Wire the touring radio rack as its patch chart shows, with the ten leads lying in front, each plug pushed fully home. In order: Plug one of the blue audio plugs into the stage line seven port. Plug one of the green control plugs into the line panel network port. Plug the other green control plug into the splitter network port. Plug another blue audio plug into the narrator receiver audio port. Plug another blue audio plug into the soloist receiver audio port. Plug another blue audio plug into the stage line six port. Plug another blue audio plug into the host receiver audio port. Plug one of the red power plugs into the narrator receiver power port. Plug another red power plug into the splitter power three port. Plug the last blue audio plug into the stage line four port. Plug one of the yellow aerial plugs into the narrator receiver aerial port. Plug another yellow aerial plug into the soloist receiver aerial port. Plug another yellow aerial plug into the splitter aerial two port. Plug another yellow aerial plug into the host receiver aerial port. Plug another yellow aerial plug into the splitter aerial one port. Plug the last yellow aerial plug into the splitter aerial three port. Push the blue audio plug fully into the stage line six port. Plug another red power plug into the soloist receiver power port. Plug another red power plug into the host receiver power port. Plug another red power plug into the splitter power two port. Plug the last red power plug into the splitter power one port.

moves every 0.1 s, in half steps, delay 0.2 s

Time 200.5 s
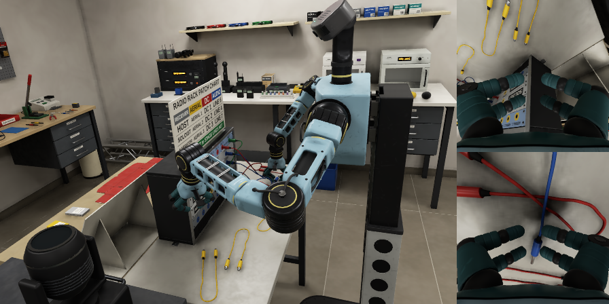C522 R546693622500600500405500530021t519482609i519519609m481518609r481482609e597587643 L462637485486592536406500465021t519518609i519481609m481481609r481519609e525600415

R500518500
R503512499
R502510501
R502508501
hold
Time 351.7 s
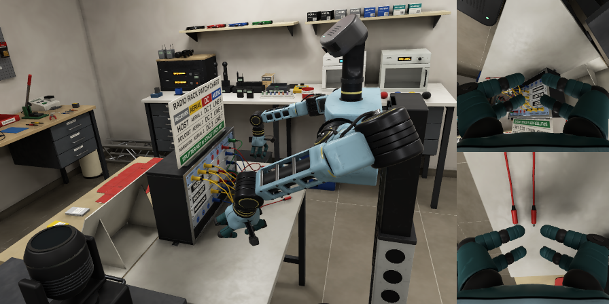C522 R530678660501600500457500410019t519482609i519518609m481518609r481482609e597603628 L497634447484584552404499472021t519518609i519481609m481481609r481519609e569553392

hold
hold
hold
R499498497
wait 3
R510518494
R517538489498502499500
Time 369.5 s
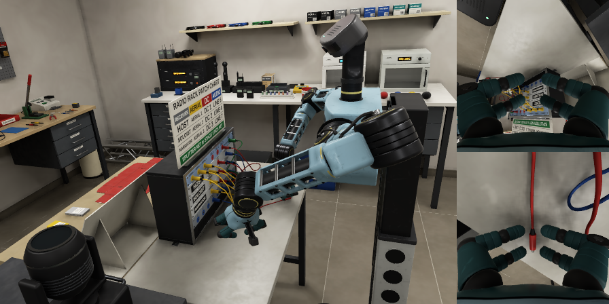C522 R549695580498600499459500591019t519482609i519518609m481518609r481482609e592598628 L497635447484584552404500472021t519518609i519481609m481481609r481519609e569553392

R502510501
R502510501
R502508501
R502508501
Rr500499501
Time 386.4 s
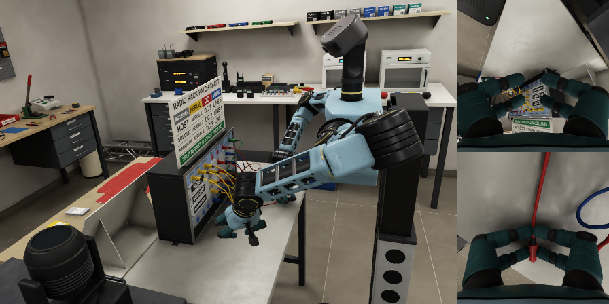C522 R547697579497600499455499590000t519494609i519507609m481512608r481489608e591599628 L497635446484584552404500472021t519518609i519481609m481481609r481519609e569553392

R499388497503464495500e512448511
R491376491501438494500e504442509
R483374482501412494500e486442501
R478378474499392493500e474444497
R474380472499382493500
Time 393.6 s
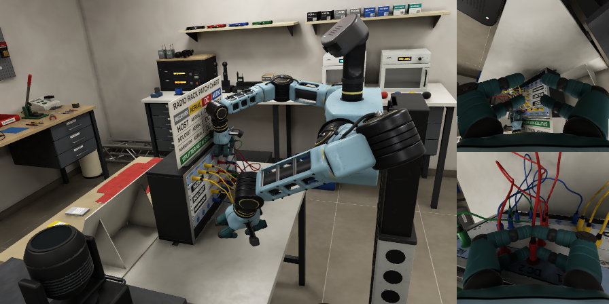C522 R490636582509597524468526409000t519494609i519506608m481511608r481489608e553574602 L498634446484584552404499472021t519518609i519481609m481481609r481519609e569553392

hold
hold
hold
Rt500505497i500494496m500494497r500505497
Ri500493495r500506496
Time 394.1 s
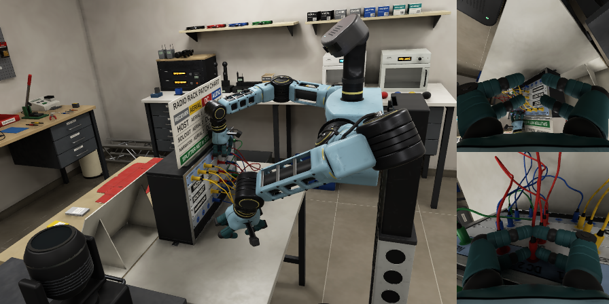C522 R488636583509597525468526409000t519494609i519506608m481511607r481490608e552574602 L498634446484584552404499472021t519518609i519481609m481481609r481519609e569553392

R495500504m500494496
R499500502t500505496m500493496
R504500500500500500500
R507500499
hold
Rt500505497i500494496m500494497r500505497
Rt500503498i500497498m500498499r500502499
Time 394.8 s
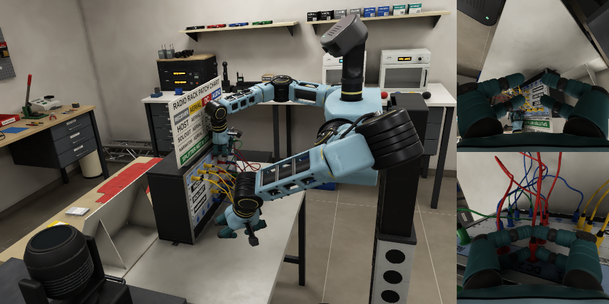C522 R488636583508597525468526409000t519494609i519506608m481511608r481489608e553574602 L497635446484584552404500472021t519518609i519481609m481481609r481519609e569553392

Ri500496498m500497499r500503499
hold
hold
Rt500502498i500497497m500498498r500502498
Rt500496499i500502499m500501500r500499500
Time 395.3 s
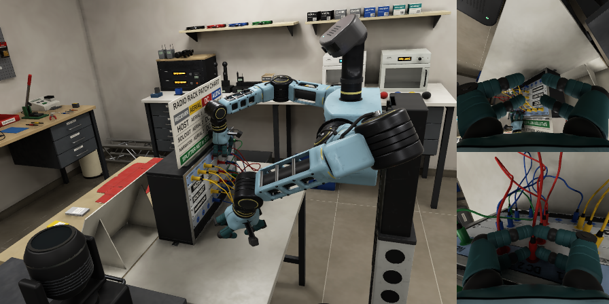C522 R488636583508597525468526409000t519494609i519507609m481511608r481489608e553574602 L497635446484584552404500472021t519518609i519481609m481481609r481519609e569553392

Rt500491500i500508500m500505501r500495501
Rt500489500i500510500m500506501r500494501
Ri500509500m500506501r500494501
Ri500505500m500503501r500497501
Rr500499500
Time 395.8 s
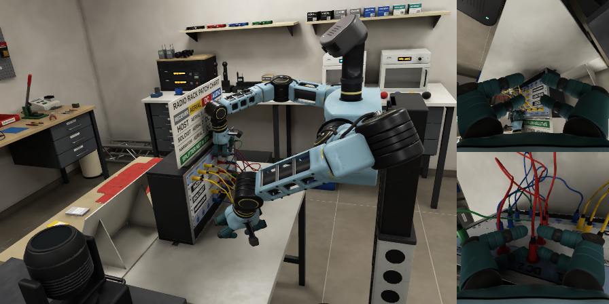C522 R489636583509597525468526409016t519484609i519516609m481516609r481483609e553574602 L497635446484584552404500472021t519518609i519481609m481481609r481519609e569553392

hold
R505494498
R506486497e501488498
R512474491e504482500
R518464484495500502500e510480507
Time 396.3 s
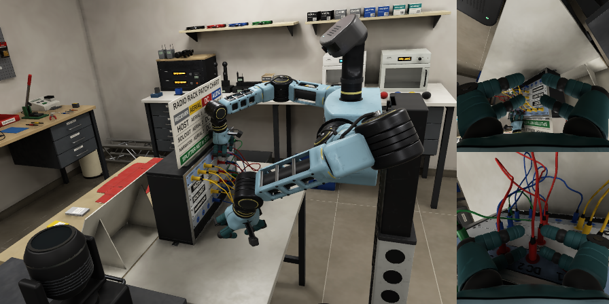C522 R489635582509597525468526409019t519482609i519518609m481518609r481482609e553574602 L497635446484584552404500472021t519518609i519481609m481481609r481519609e569553392

R537458482491504504500e522476523
R565458481484510505500e544480549
R596464486480520507500e568484571
R624474494480530507500
R631488505482540508500
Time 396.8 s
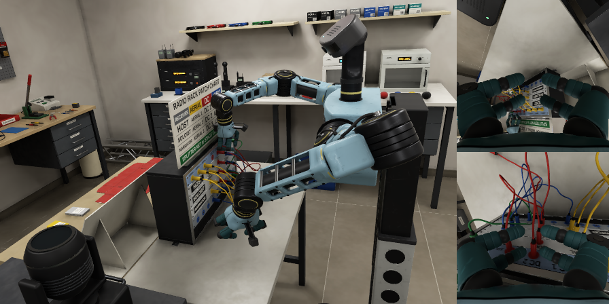C522 R498627578506598517463518409019t519482609i519518609m481518609r481482609e560569610 L497635446484584552404500472021t519518609i519481609m481481609r481519609e569553392

R620506518485548506500
R607526533488562505500
R602548551491580504500
R604562564491594504500
R608566570493600505500e635538544
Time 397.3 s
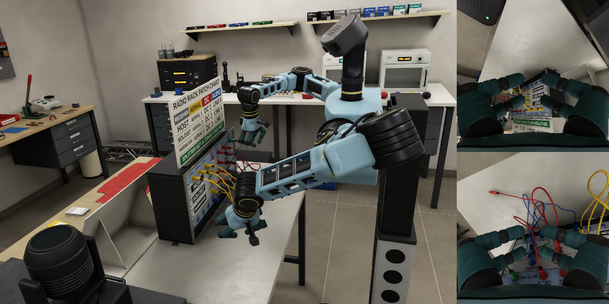C522 R522629582503600506430506429019t519482609i519518609m481518609r481482609e582572626 L497635446484584552404500472021t519518609i519481609m481481609r481519609e569553392

R602572572495600504500e631538531
R592580570498600504500
R580590571499600502500
R575598575499604502500
R569598574501600503500
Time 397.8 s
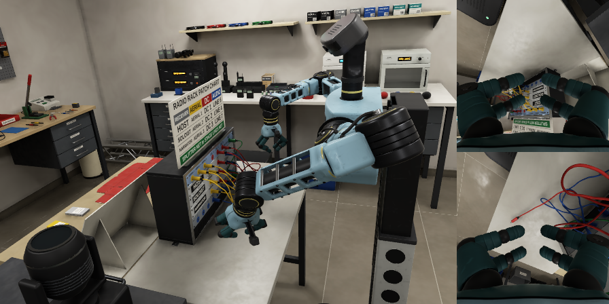C522 R543646598501600500400501495019t519482609i519518609m481518609r481482609e609581632 L497634447484584552404500472021t519518609i519481609m481481609r481519609e569553392

R565596569502590501500
R557592558502574501500
R547592548502560501500
R537584536502546501500
R529568527500534500500
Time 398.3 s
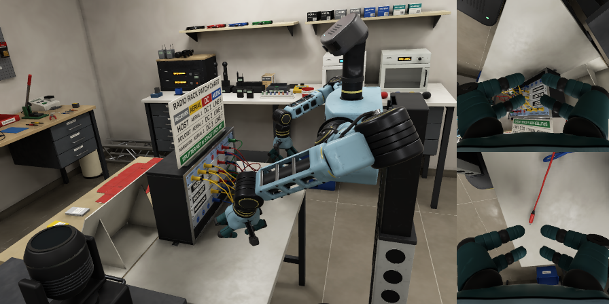C522 R555667612500600500417500556020t519482609i519518609m481518609r481482609e624585631 L497634447484584552404499472021t519518609i519481609m481481609r481519609e569553392

R519546519500524500500
R512528511502514501500
R508516507502508501500
hold
hold
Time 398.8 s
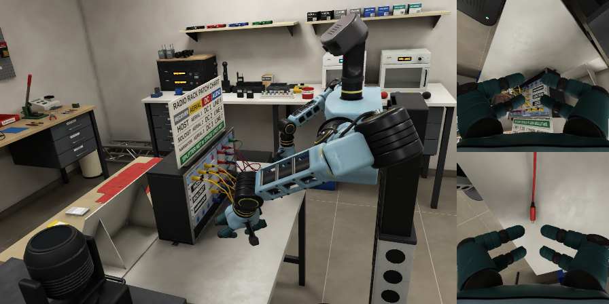C522 R559677616500600500428500570020t519482609i519518609m481518609r481482609e625587630 L497634447484584552404499472021t519518609i519481609m481481609r481519609e569553392

hold
hold
hold
R501500498
R499500497
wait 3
R495518493499500502500
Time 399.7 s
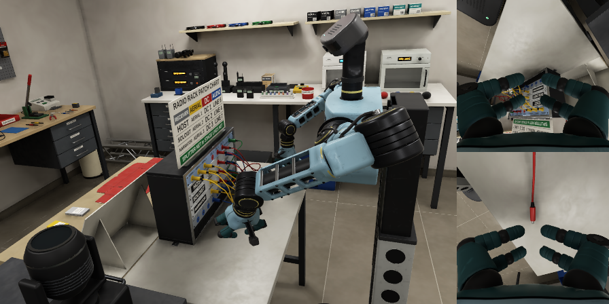C522 R559678616500600500429500570020t519482609i519518609m481518609r481482609e625587630 L497635447484584552404500472021t519518609i519481609m481481609r481519609e569553392

R486540483
R474566472496498503500
R468582467495498504500e422518510
R474578472
R484564482
R495542493
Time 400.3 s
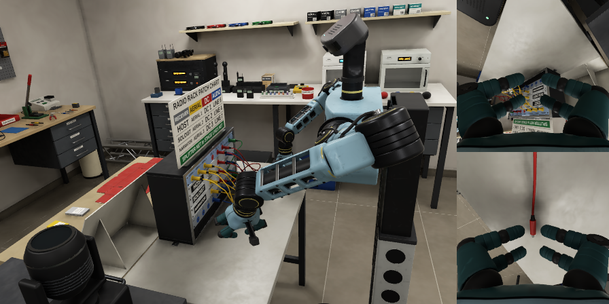C522 R555689611499600498428501570020t519482609i519518609m481518609r481482609e612590632 L497635447484584552404499472021t519518609i519481609m481481609r481519609e569553392

R499526497499500502500
R501514498e498510499
R501510498e501512498
R503508499
R502508501
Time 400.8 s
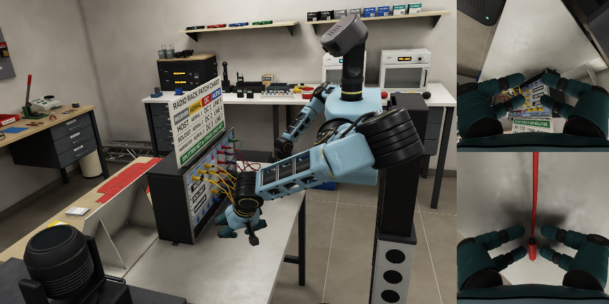C522 R553697610498600497428500570020t519482609i519518609m481518609r481482609e608593632 L497634447484584552404499472021t519518609i519481609m481481609r481519609e569553392

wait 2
Rm500501501
hold
Rr500499502
Rm500502502
R504504502
R505502503
hold
R505506503m500502502r500499502
Rr500499502
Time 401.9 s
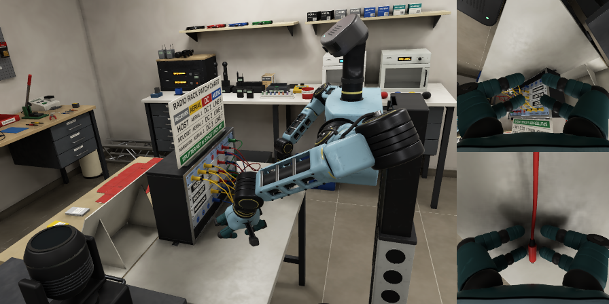C522 R553698610498600498428500569019t519482609i519518609m481517608r481483608e609593632 L497635446484584552404500472021t519518609i519481609m481481609r481519609e569553392

Rm500502503r500499503
hold
Rr500498503
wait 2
R505508503t500505500i500495500m500496501r500504501
Rm500495500r500505500
Rt500505500i500495500
Rt500505500i500495500m500496501r500504501
R504506502t500505500i500495500m500501501r500499501
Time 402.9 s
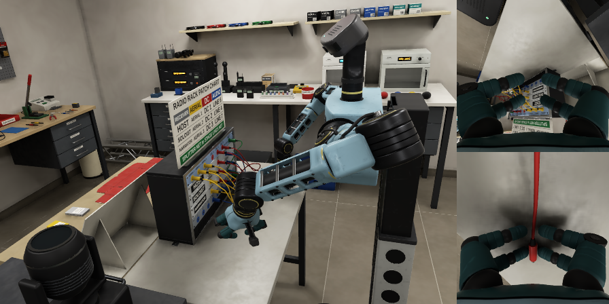C522 R553698610498600498428500569010t519487609i519513609m481513608r481487608e609593632 L497635446484584552404500472021t519518609i519481609m481481609r481519609e569553392

Rt500505500i500495500
Rt500505500i500495500
Rt500505500i500495500
Rt500501499i500498499m500499500r500501500
Rt500503497i500494496m500495498r500505498
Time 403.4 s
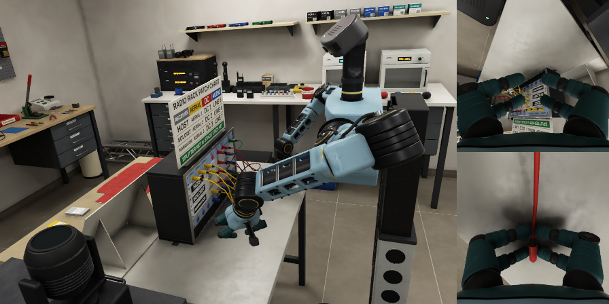C522 R553698610498600498428500569001t519492610i519509610m481514608r481487608e609593632 L497635446484584552404500472021t519518609i519481609m481481609r481519609e569553392

Rt500505496i500491494m500492496r500508496
Rt500506496i500491494m500492496r500508496
R504498500
R504486500
R503466499500498500500
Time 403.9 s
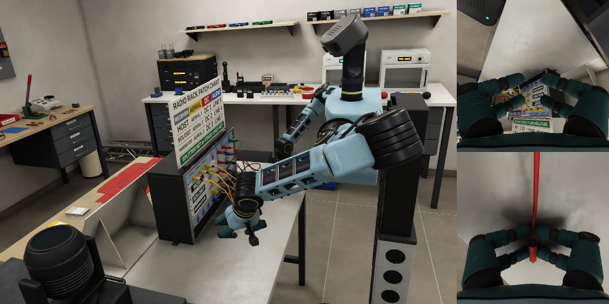C522 R553698610498600498428500569000t519492609i519509609m481512608r481488608e609593632 L497635446484584552404500472021t519518609i519481609m481481609r481519609e569553392

R502440496500494500500
R499412481503480499500
R498388462504460497500
R495370443505434496500
R489362428504412497500
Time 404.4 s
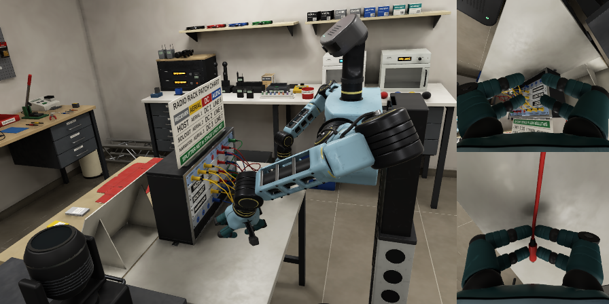C522 R553684608498600498421499562000t519492609i519509609m481512608r481488608e615589632 L497634447484584552404500472021t519518609i519481609m481481609r481519609e569553392

R484362421504398497500
R482368420501396498500
R477376421500396496500e443466503 Le500502500
R463384421501398494500
R450390420502400492500
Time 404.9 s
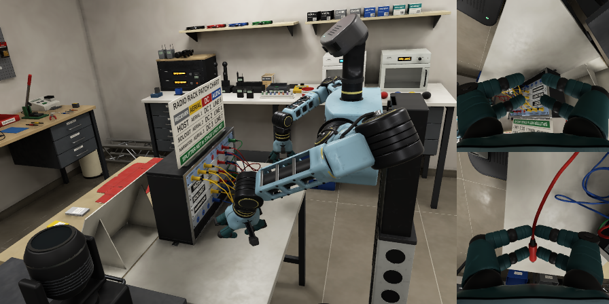C522 R550656592499600500400499497000t519492609i519509609m481512608r481488608e613584632 L497635447484584552404500472021t519518609i519481609m481481609r481519609e569553392

R441394420502402492500
R436406422502412492500
R434426430502426492500
R424448431503438495500e383462452
R404462430505442496500
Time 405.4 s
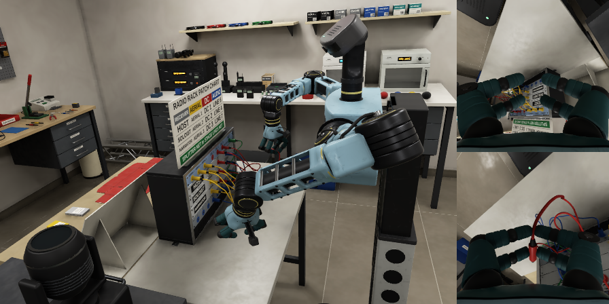C522 R537635576504600504424505435000t519492609i519509609m481512608r481488608e588575629 L497635447484584552404500472021t519518609i519481609m481481609r481519609e569553392

R395472429505446496500
R399478434505454498500
R407492454504464500500
R408510482505472503500
R401526506504478505500e449510452
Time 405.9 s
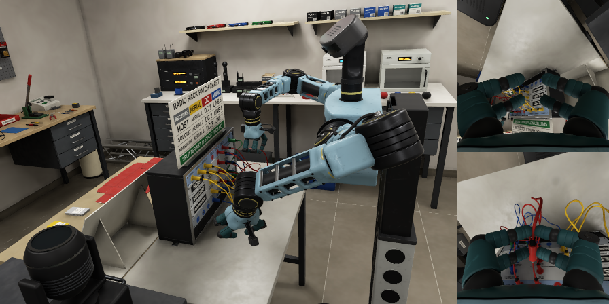C522 R516629562506599509453511412000t519492609i519509609m481512608r481488608e564570614 L497635446484584552404500472021t519518609i519481609m481481609r481519609e569554392

R395536522503482506500
R401534528503488506500
R419528527
R446518520
R469510515
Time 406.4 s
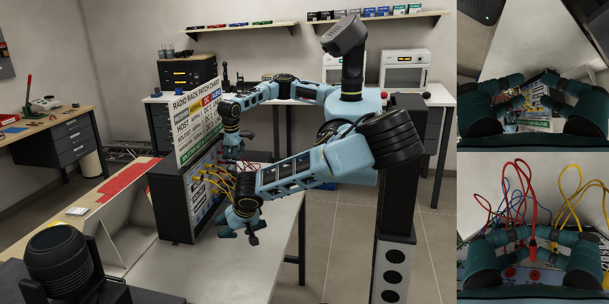C522 R495635565503599512464513407000t519492609i519509609m481512608r481488608e554574604 L497635446484584552404500472021t519518609i519481609m481481609r481519609e569553392

R484504512
R493502508
hold
hold
hold
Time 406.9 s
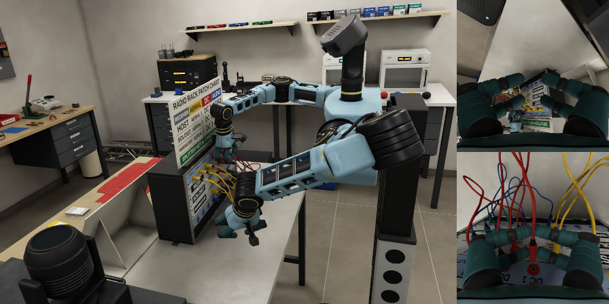C522 R490636567502599512464512407000t519492609i519509609m481512608r481488608e553575603 L497635446484584552404500472021t519518609i519481609m481481609r481519609e569553392

R502498501
hold
hold
hold
hold
R504500502
hold
hold
hold
R504498502
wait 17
R496498503499498502500
R490498506501496503500
R485498508
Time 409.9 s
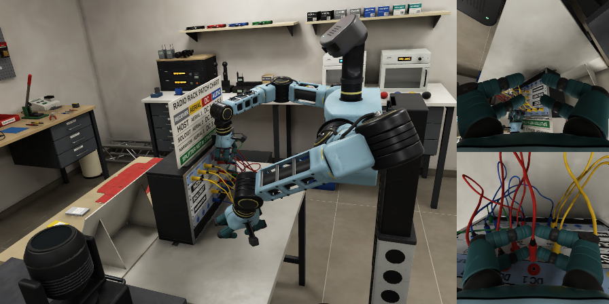C522 R490636567502599513464512407000t519493609i519509609m481512608r481488608e553575603 L497635446484584552404500472021t519518609i519481609m481481609r481519609e569553392

R485500508501496503500
R487500507501498503500
hold
R498498504501500503500
hold
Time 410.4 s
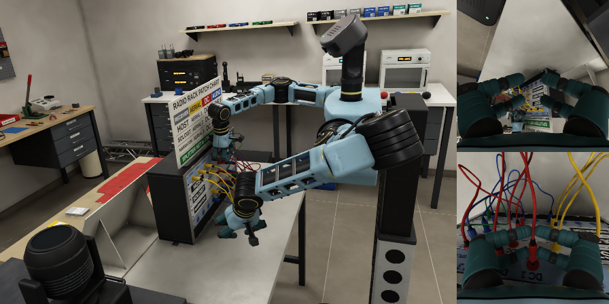C522 R487636568500599513466512407000t519493609i519509609m481512608r481488608e552576601 L497635446484584552404500472021t519518609i519481609m481481609r481519609e569553392

hold
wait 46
R502500501
hold
R499500502
R499500502
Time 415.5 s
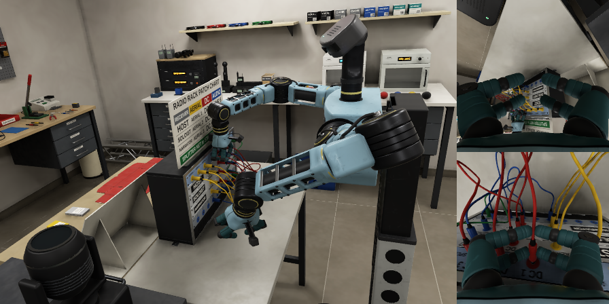C522 R486636568499599513466512407000t519493609i519509609m481512608r481488608e552576601 L497635446484584552404500472021t519518609i519481609m481481609r481519609e569553392

R498500504
R498500504
hold
R499498502
hold
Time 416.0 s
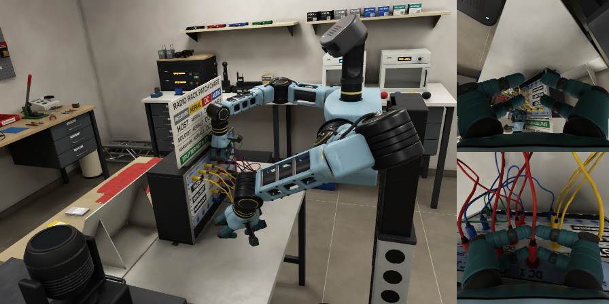C522 R486637569499599513466512407000t519493609i519509609m481512608r481488608e552576601 L497635446484584552404500472021t519518609i519481609m481481609r481519609e569553392

hold
R501500503
hold
hold
hold
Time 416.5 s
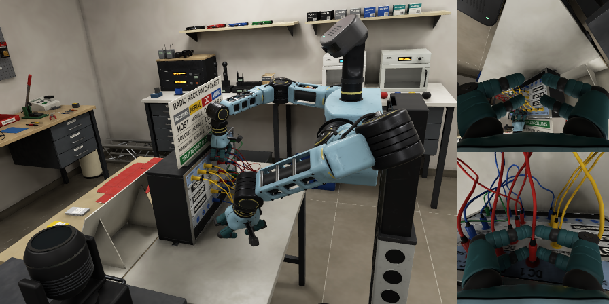C522 R485637569499599513466512407000t519493609i519509609m481512608r481488609e551576601 L497635446484584552404500472021t519518609i519481609m481481609r481519609e569553392

R499500502
R495500504
R493500505
R489500508
R486500508
R484500509
hold
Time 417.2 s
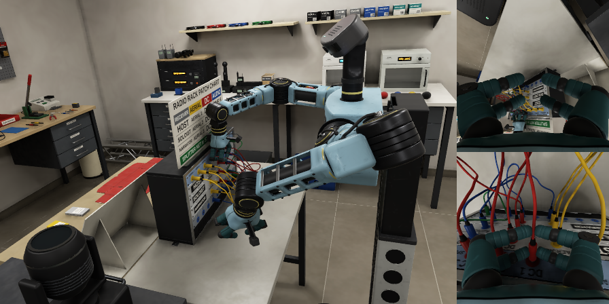C522 R484637569499599513466512407000t519493609i519509609m481512608r481488609e551576600 L498634446484584552404499472021t519518609i519481609m481481609r481519609e569554392

R486502508
hold
hold
hold
hold
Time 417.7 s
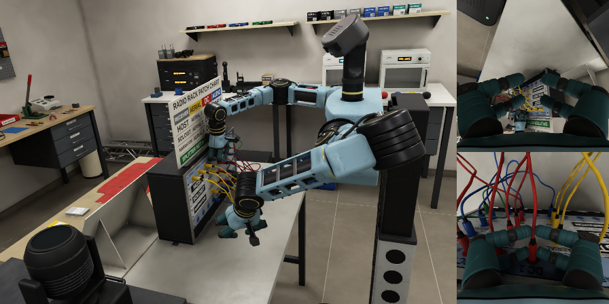C522 R483637570499599513466512407000t519493609i519509609m481511608r481488609e550577599 L498634446484584552404499472021t519518609i519481609m481481609r481519609e569554392

R501500503
R506500501500498500500
R508500502e507492508
R509498500e504492505
R509498500e500494500
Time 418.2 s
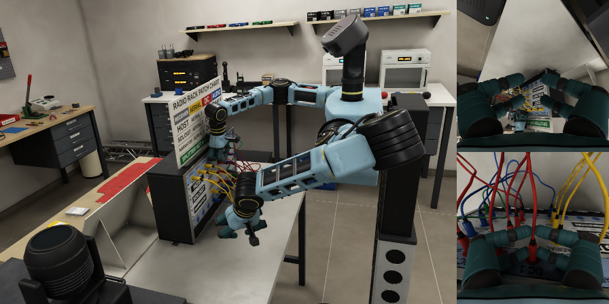C522 R483637570498599514467512406000t519493609i519509609m481511608r481488608e551576600 L497635446484584552404500472021t519518609i519481609m481481609r481519609e569553392

hold
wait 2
Rt500504497i500493495m500495497r500506496
Rt500498499i500499497m500499499r500501498
Rt500492500i500506499m500504500r500496500
Rt500490501i500508500m500506501r500494501
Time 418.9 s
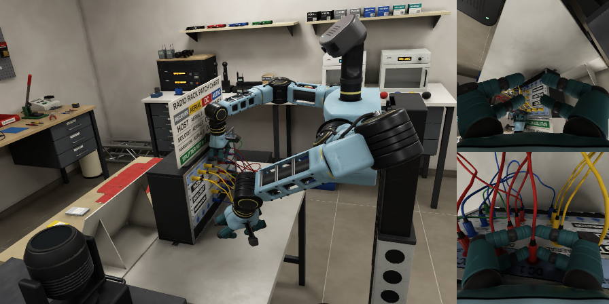C522 R484637570499599514467512406001t519492609i519509609m481512608r481488608e551575600 L497635446484584552404500472021t519518609i519481609m481481609r481519609e570553392

Rt500492501i500509501m500506501
Ri500505501m500504501
Rm500501500
hold
R504494500
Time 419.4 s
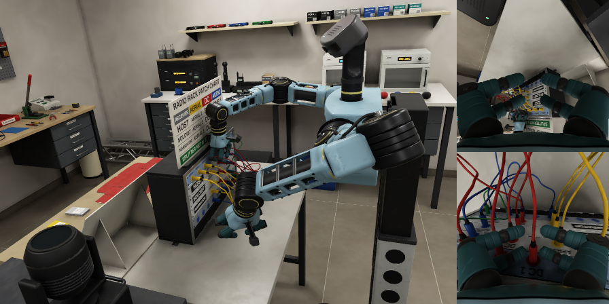C522 R484637569499599514467512406019t519482609i519518609m481518609r481482609e551575600 L497635446484584552404500472021t519518609i519481609m481481609r481519609e569553392

R508486498
R515474494
R523462492496500498500
R538446484495500497500
R556430473491500495500
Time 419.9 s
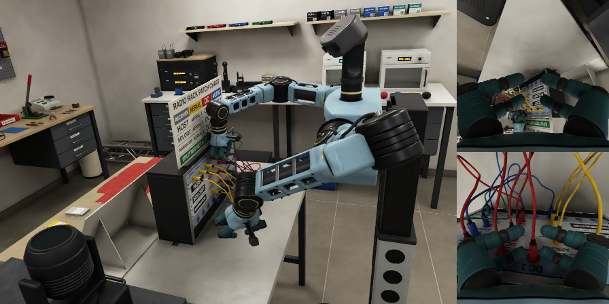C522 R486633568499599513467512406020t519482609i519518609m481518609r481482609e552574601 L497635446484584552404500472021t519518609i519481609m481481609r481519609e569553392

R572410460494500511500
R586392447501500539500e558438548
R586384442510500565500e571428550
R575390445514500578500e567428536
R559408455513500568500
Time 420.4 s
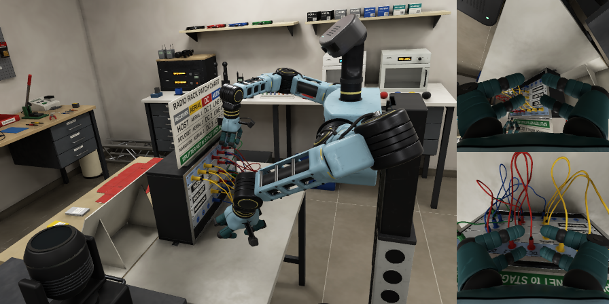C522 R499614560481597513466506406020t519482609i519518609m481518609r481482609e562564609 L497635446484584552404500472021t519518609i519481609m481481609r481519609e569553392

R539430466507500545500
R526452478505500521500
R516470488
R511482492
hold
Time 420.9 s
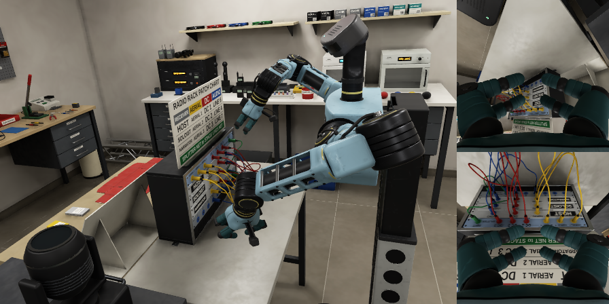C522 R507599553451585519465500406020t519482609i519518609m481518609r481482609e568555611 L497635446484584552404500472021t519518609i519481609m481481609r481519609e569553392

R507496499
hold
hold
hold
hold
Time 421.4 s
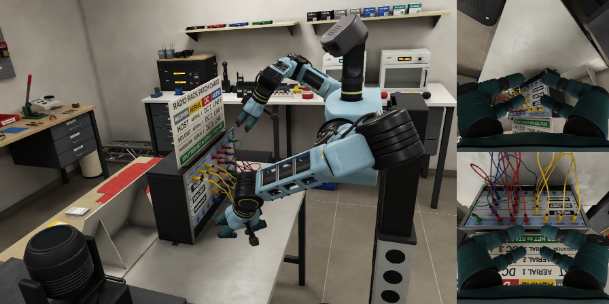C522 R508598552451585519465501406020t519482609i519518609m481518609r481482609e568554611 L497635446484584552404500472021t519518609i519481609m481481609r481519609e569553392

hold
hold
hold
hold
hold
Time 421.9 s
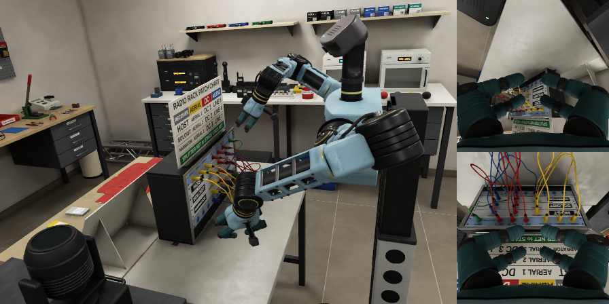C522 R507598552451585519465501406020t519482609i519518609m481518609r481482609e568554611 L497635446484584552404500472021t519518609i519481609m481481609r481519609e569553392

hold
hold
hold
hold
hold
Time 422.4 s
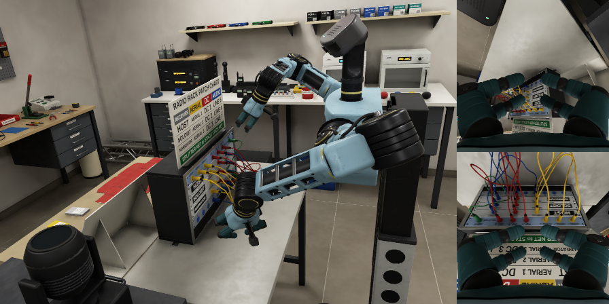C522 R507598552451585519465501406020t519482609i519518609m481518609r481482609e568554611 L497635446484584552404500472021t519518609i519481609m481481609r481519609e569553392

done
